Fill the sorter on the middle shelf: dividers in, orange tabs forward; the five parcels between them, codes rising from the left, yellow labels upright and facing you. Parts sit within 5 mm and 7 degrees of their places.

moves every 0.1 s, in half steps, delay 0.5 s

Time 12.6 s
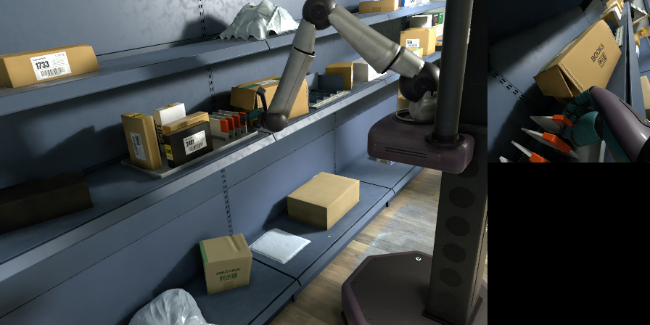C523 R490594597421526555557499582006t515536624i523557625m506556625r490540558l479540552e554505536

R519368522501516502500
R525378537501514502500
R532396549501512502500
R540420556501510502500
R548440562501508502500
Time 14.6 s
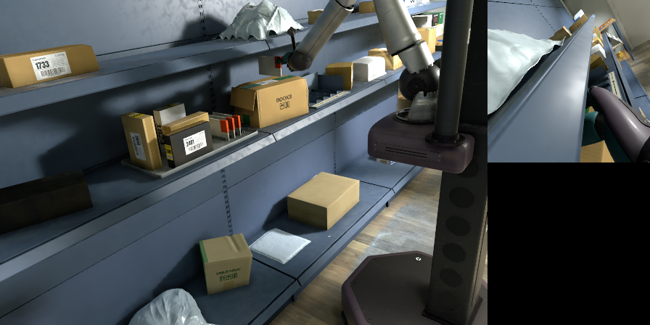C523 R535552642436523573575500566006t515536624i523557625m506556625r490542556l478541551e590480542

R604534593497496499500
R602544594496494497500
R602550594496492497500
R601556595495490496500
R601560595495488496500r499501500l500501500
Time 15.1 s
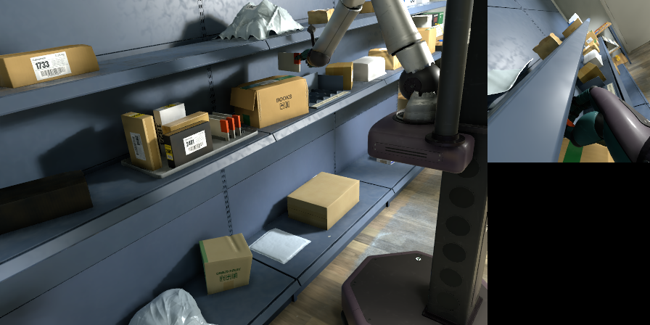C523 R556554661438522575577500564006t515536624i523557625m506556625r490542556l478541551e593482551

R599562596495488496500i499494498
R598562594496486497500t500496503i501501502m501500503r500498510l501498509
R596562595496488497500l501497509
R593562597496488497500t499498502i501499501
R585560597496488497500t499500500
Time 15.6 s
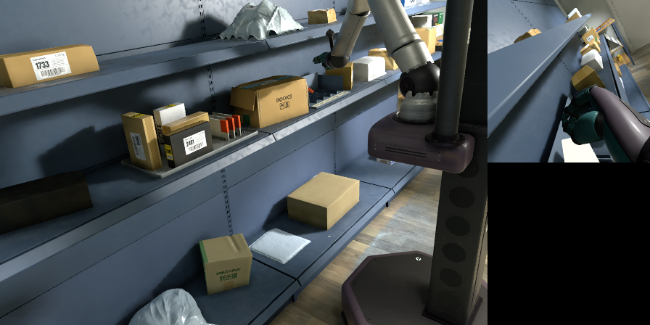C523 R576563681434525571574500568000t515545621i522553623m506551623r490542556l478541551e600490568

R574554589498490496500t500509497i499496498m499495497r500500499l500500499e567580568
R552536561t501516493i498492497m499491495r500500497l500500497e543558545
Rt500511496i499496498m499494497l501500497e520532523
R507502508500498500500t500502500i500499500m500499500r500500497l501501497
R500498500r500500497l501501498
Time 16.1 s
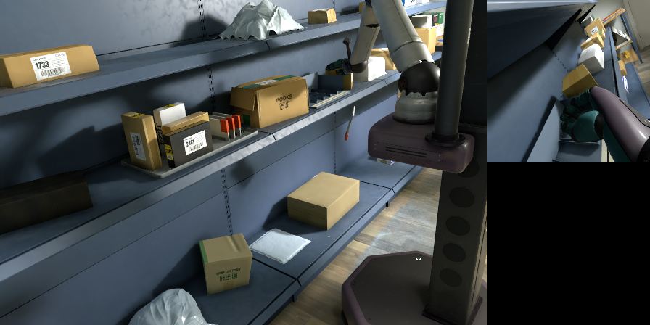C523 R595576700429528564567501574000t516541624i524553625m507551626r490540566l479539559e615503586

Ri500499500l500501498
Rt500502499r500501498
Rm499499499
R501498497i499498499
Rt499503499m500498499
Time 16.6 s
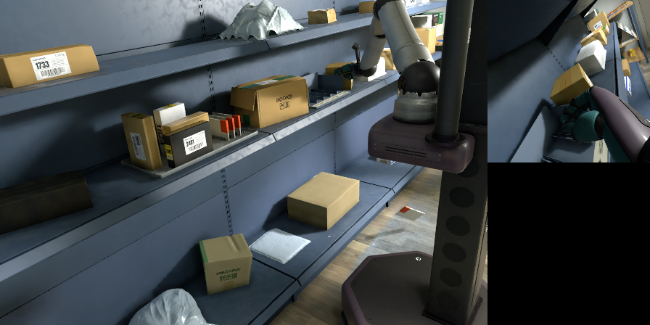C523 R603582710427530561564501576000t516543624i524553625m506550625r490540562l479539556e621510592

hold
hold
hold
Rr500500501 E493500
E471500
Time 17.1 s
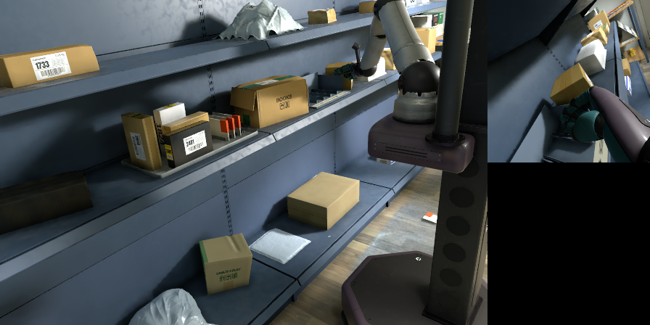C523 R603583710427530561564501577000t516543624i524553625m506550625r490541560l479540554e621510592

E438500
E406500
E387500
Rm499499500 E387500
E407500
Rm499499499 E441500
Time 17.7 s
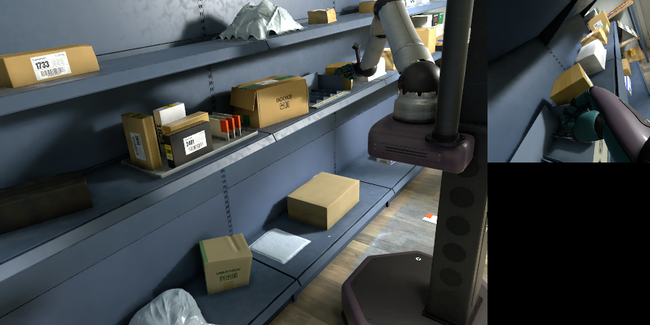C523 R603583710427530561564501577000t516543624i523553625m507550625r490541561l479540554e621510592

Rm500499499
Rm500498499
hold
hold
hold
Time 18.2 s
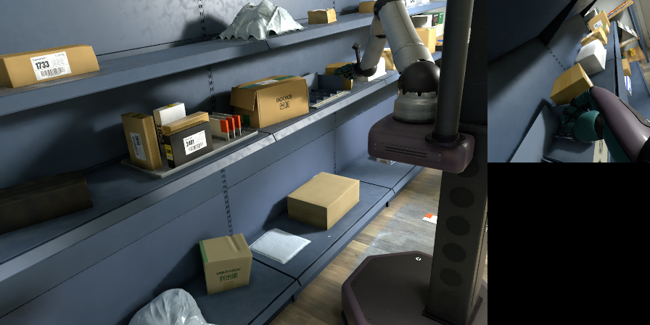C523 R603583710427530561564501577000t516543624i523553625m506550625r490541561l479540554e621510592

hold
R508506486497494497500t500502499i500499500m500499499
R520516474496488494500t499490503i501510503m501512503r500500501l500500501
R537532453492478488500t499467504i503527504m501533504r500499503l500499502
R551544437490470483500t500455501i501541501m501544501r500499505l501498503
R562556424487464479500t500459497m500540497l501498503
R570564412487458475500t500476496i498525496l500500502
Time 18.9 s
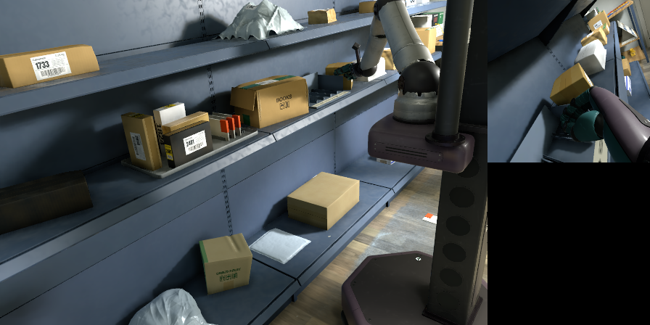C523 R603583710427530561564501577000t516543624i523553625m506550625r490541561l479540554e622510592

R574570408486456472500l500500501
R574574403486454470500l500501501
R574574403489452469500m500501500
R574574401491452470500
R574574401492452468500l500500501
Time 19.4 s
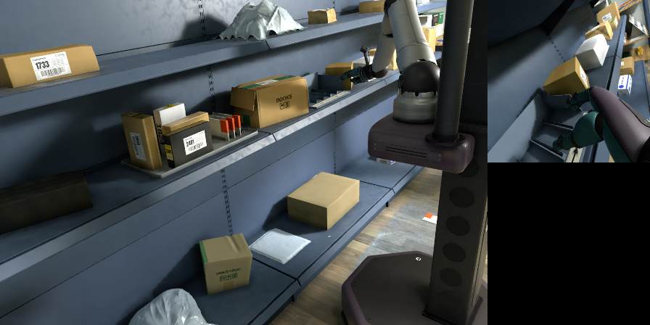C523 R611591699421541546550500586080t515499626i525593627m507596626r491540565l479538558e634509590

R574574401494452469500
R574572403496452468500
R574574403501452468500
R568572407503450468500
R562568411504448469500
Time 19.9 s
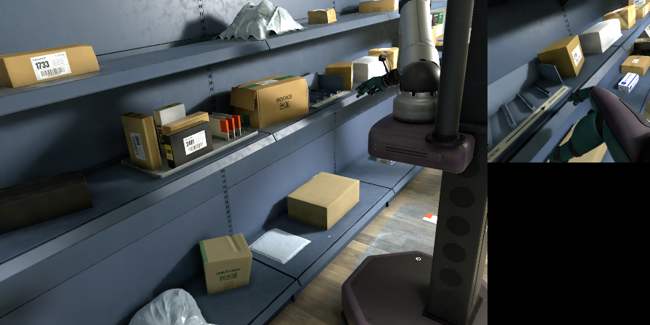C523 R626607679422560517521500598094t515492624i524602625m507602625r491540566l479539559e643512589

R553562420505444472500
R542554431507442473500
R531546442508440475500
R520538452509440478500
R512532462510440481500
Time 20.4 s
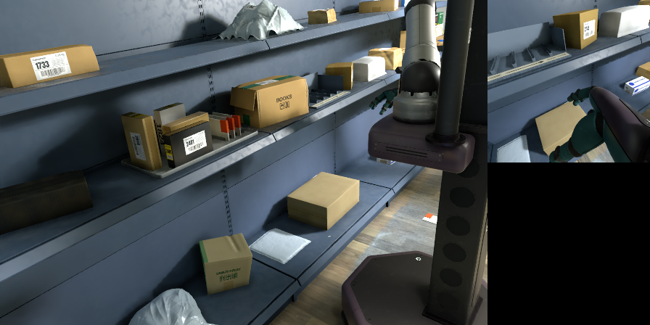C523 R640622659435576492488500599094t515492624i524602625m507602625r491540566l479539560e648518591

R507528468511440483500
R503524473513440486500e499526513
R502524475514438487500
R499522476515438489500
R499522476515438489500
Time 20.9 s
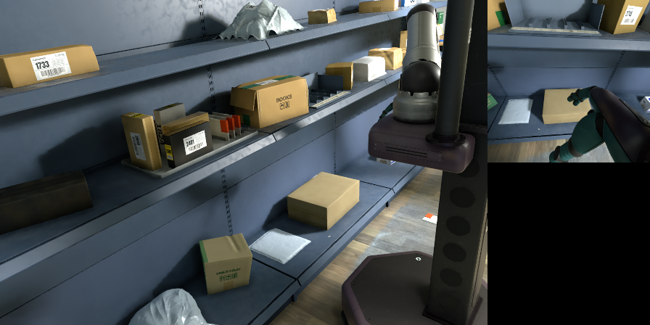C523 R649633646457587475450500586094t515492624i524602625m507602625r491540566l479539560e649524594

R500522474517440492500
R501522472517440492500
R501522472518440493500
R501522472518438494500
R501522472519438497500e493510506
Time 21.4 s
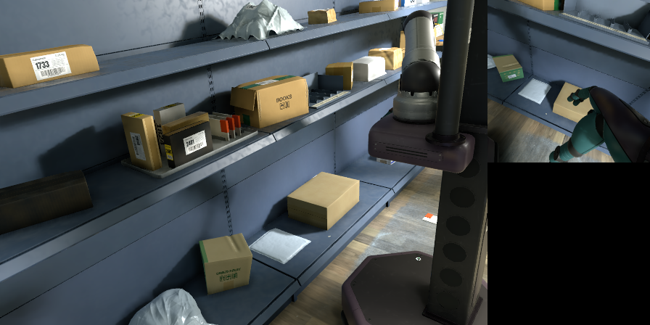C523 R650638641478593470418500558094t515492624i524602625m507602625r491540566l479539560e647529596

R503522473518438499500e497508503
R503522473520440500500
R504522471519440502500
R504522471518438503500
R504522471517438505500
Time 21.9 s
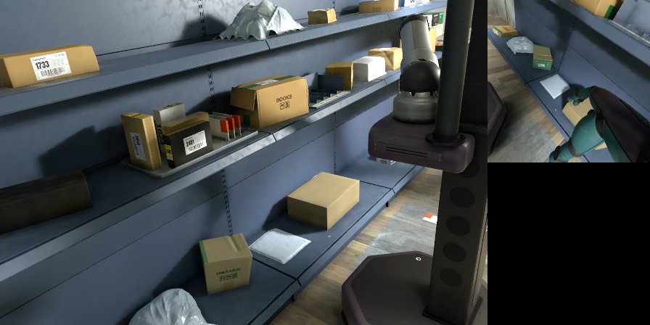C523 R651643636495597476402500519094t515492624i524602625m507602625r491540566l479539560e645531598

R505522472517438505500e478512510
R505522472517440507500e471514512
R505522472515442506500e461518516
R506522475512446507500e464518513
R505518478510454507500e471516512
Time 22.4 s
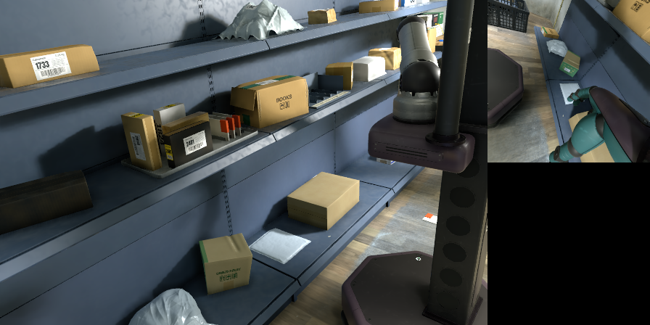C523 R652648631503599488403500476094t515492624i524602625m507602625r491540566l479539560e643532599

R504512484507464505500e477512508
R502506490e482508506
R501502494501490503500
hold
hold
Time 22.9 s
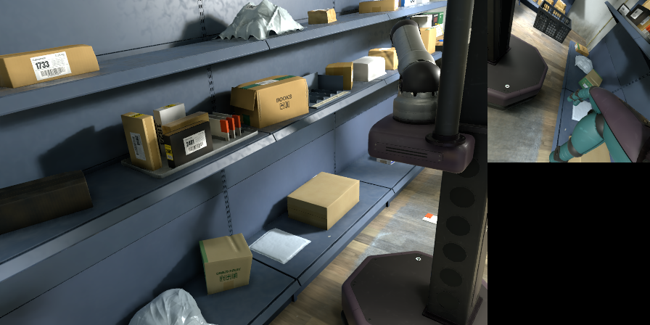C523 R653653626500600500420500439094t515492624i524602625m507602625r491540566l479539560e637535601

hold
hold
hold
R499498497
R497500497
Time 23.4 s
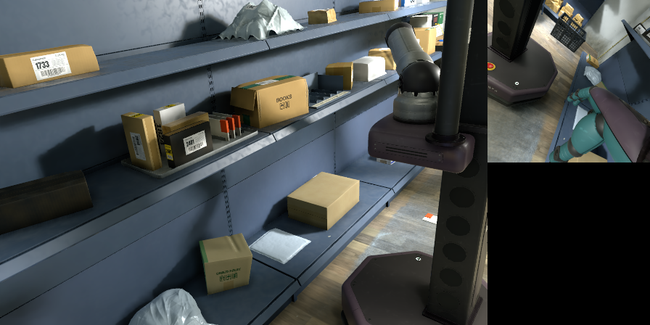C523 R653654625497600502429499430094t515492624i524602625m507602625r491540566l479539560e635536602

hold
hold
R499498497
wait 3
B500496500
B500489500
B499480500
B499471499
B498463499
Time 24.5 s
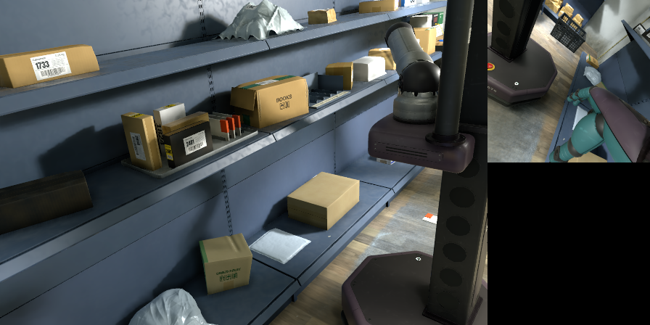C523 R653655624498600502429500430094t515492624i524602625m507602625r491540566l479539560e635536602

B498457500
B498451500
B498445499
B498439499
B498435499
